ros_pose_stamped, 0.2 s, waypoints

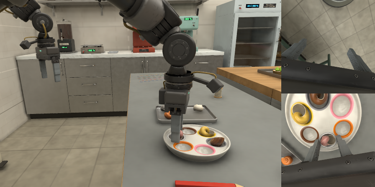R 516 -594 31, 0 0 -100, -90 -44 0, 44. L 457 -22 116, 0 0 -100, 0 100 0, 110. Camera 112 -851 269, 70 66 -27, 68 -73 -2
right_pose: {position: {x: 0.5161, y: -0.5939, z: 0.0309}, orientation: {x: -0.847, y: 0.531, z: 0.001, w: 0.000}}
right_gripper: {position: 0.0440}
left_pose: {position: {x: 0.4566, y: -0.0217, z: 0.1157}, orientation: {x: 0.000, y: -1.000, z: 0.000, w: 0.000}}
left_gripper: {position: 0.1100}

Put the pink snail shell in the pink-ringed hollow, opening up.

right_pose: {position: {x: 0.5163, y: -0.5941, z: 0.0304}, orientation: {x: -0.847, y: 0.531, z: 0.002, w: 0.000}}
right_gripper: {position: 0.0410}
left_pose: {position: {x: 0.4567, y: -0.0221, z: 0.1158}, orientation: {x: 0.000, y: -1.000, z: 0.000, w: 0.000}}
